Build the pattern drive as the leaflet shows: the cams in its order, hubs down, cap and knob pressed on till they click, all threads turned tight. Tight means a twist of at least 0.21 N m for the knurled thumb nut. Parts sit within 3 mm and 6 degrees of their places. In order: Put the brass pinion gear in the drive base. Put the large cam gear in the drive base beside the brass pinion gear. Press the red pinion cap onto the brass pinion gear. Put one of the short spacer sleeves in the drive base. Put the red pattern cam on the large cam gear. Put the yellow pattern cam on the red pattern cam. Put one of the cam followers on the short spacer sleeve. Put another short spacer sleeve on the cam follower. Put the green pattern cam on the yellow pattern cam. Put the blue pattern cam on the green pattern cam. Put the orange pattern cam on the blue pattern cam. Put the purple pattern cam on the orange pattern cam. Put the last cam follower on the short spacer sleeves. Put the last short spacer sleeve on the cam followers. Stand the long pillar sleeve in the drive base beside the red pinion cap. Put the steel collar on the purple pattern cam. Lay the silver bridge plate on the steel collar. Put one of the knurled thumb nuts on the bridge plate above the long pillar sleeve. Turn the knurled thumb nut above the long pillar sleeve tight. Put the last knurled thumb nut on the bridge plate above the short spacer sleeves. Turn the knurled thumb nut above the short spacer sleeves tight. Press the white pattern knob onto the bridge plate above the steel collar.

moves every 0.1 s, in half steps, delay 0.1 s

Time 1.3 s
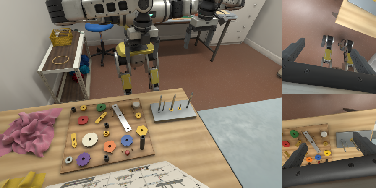C544 R512586383500600500593500536110e440541382 L578583416500600500407500464110e627543466

B526501563
B522501554
B518501544
R498500501 B514501533
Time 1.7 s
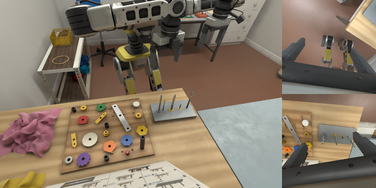C544 R533586377500600500586500551110e463541364 L592584420500600500414500448110e632543478

L497500500 B508501520
hold
R496498501 L497500500
hold
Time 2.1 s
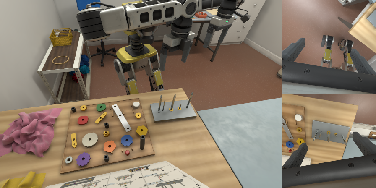C544 R538586377500600500584500554110e468541361 L595584421500600500416500446110e633543481

hold
hold
hold
R497500500
R489496491
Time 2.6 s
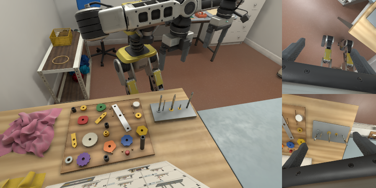C544 R537586376500600500584500554110e468541361 L595584421500600500416500446110e633543481

R472494478500502500500
R444508459500514500500
R421528444500528500493
R409544435500554500500
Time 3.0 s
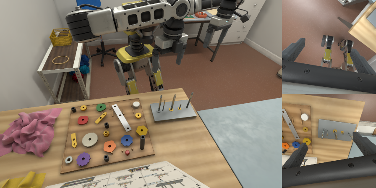C544 R529587370500600500588500548109e460543361 L595584421500600500416500446110e633543481

R408550433500576500468
R413548437500588500500e415524526
R418546440501592502465
R423544444500594500500
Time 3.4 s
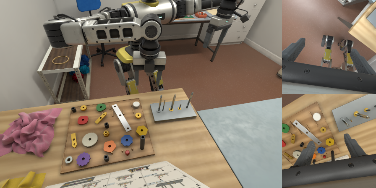C544 R507598354500600500599500483041e436552366 L595584421500600500416500446110e633544481

R426546445498596501485
R423550444500596503500
R422554442500592500500
R417560439500586500500
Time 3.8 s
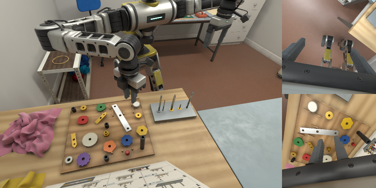C544 R490609342500600500563500422026e425558373 L595584421500600500416500446110e633544481

R414566438500574500500
R418570440498548501500
R427570449498524501500
R451560466498510501500
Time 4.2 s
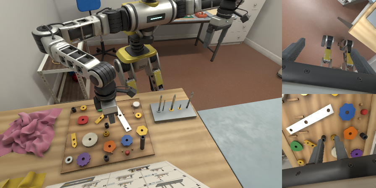C544 R474623331500600500529500404026e420561376 L595584421500600500416500446110e633544481

R476546483
R493524493
hold
R502500499
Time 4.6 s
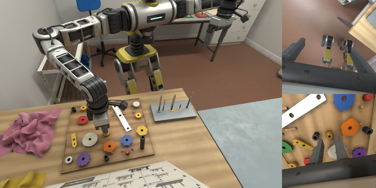C544 R469631327500600500527500404026e419563377 L595584421500600500416500446110e633544481

hold
R500504500
R499522498
R499538498e504502495
R497536500e504500495
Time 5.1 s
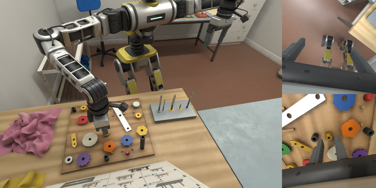C544 R469635327500600500527500404026e420563376 L595584421500600500416500446110e633543481

R498524501e503500498
R500512500
R500504500500500500474
R500500500
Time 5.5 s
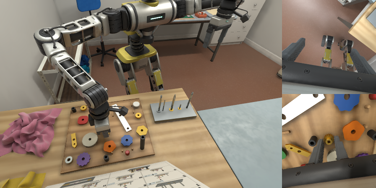C544 R469639327500600500527500404025e420564376 L595584421500600500416500446110e633543481

hold
hold
R503496500
R511482505
R524464510
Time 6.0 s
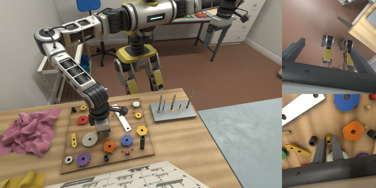C544 R470637327500600500527500404014e420563376 L595584421500600500416500446110e633543481

R550446521
R576434531
R594430539500502500500
R601430541502504499500e544478469
